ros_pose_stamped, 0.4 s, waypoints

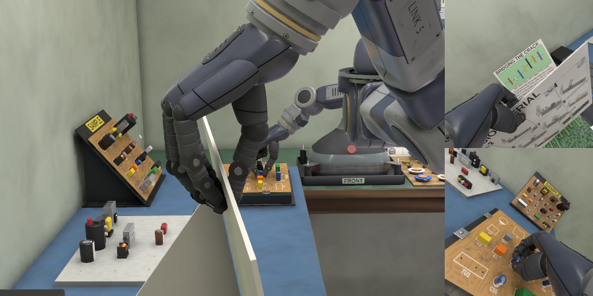R 451 -489 55, 10 3 -99, 95 29 11, 2, tips 16 39 124, 24 58 125, 6 53 125, -10 43 56, -22 42 51. L 169 715 377, -3 -10 -99, -97 -24 5, 0, tips 15 -39 124, 20 -52 125, 5 -50 124, -12 -48 121, -28 -50 109. Base. Camera 7 1209 531, 30 -93 -22, -95 -30 -3
right_pose: {position: {x: 0.4511, y: -0.4890, z: 0.0550}, orientation: {x: 0.596, y: 0.801, z: 0.044, w: 0.031}}
right_gripper: {position: 0.0016}
right_thumb: {thumb_x: 0.0156, thumb_y: 0.0390, thumb_z: 0.1239}
right_index: {index_x: 0.0243, index_y: 0.0580, index_z: 0.1255}
right_middle: {middle_x: 0.0057, middle_y: 0.0532, middle_z: 0.1249}
right_ring: {ring_x: -0.0101, ring_y: 0.0435, ring_z: 0.0557}
right_little: {little_x: -0.0220, little_y: 0.0421, little_z: 0.0506}
left_pose: {position: {x: 0.1694, y: 0.7150, z: 0.3768}, orientation: {x: 0.786, y: -0.616, z: 0.017, w: 0.048}}
left_gripper: {position: 0.0000}
left_thumb: {thumb_x: 0.0155, thumb_y: -0.0393, thumb_z: 0.1236}
left_index: {index_x: 0.0205, index_y: -0.0517, index_z: 0.1246}
left_middle: {middle_x: 0.0052, middle_y: -0.0499, middle_z: 0.1239}
left_ring: {ring_x: -0.0122, ring_y: -0.0479, ring_z: 0.1213}
left_little: {little_x: -0.0279, little_y: -0.0497, little_z: 0.1094}
base: {forward: 0.0000, left: 0.0000, turn_left: 0.000}

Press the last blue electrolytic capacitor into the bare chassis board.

right_pose: {position: {x: 0.4511, y: -0.4890, z: 0.0590}, orientation: {x: 0.596, y: 0.801, z: 0.045, w: 0.030}}
right_gripper: {position: 0.0000}
right_thumb: {thumb_x: 0.0167, thumb_y: 0.0532, thumb_z: 0.1189}
right_index: {index_x: 0.0223, index_y: 0.0499, index_z: 0.1227}
right_middle: {middle_x: 0.0056, middle_y: 0.0477, middle_z: 0.1224}
right_ring: {ring_x: -0.0102, ring_y: 0.0437, ring_z: 0.0556}
right_little: {little_x: -0.0216, little_y: 0.0421, little_z: 0.0505}
left_pose: {position: {x: 0.1698, y: 0.7149, z: 0.3782}, orientation: {x: 0.786, y: -0.616, z: 0.017, w: 0.048}}
left_thumb: {thumb_x: 0.0176, thumb_y: -0.0732, thumb_z: 0.1056}
left_index: {index_x: 0.0184, index_y: -0.0295, index_z: 0.1126}
left_middle: {middle_x: 0.0048, middle_y: -0.0369, middle_z: 0.1158}
left_ring: {ring_x: -0.0122, ring_y: -0.0459, ring_z: 0.1203}
left_little: {little_x: -0.0278, little_y: -0.0497, little_z: 0.1094}
base: {forward: 0.0004, left: 0.0005, turn_left: 0.000}
